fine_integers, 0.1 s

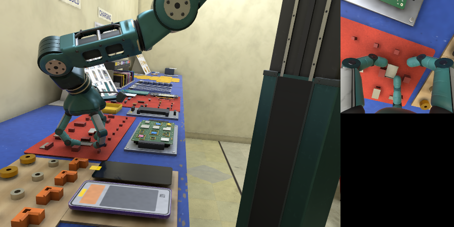R 437 -147 9, -13 1 -99, 58 81 -7, 48, tips 0 -32 136, 28 16 137, -28 16 137. Base. Camera 474 456 262, -38 -89 -25, -93 37 9
43717,-14668,872,-9249,-28632,425,4770,0,-3192,13637,2768,1598,13674,-2820,1628,13715,0,0,0

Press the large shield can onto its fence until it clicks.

43700,-14826,1362,-9270,-28609,427,4794,0,-3148,13717,2790,1580,13666,-2817,1669,13723,0,0,-2
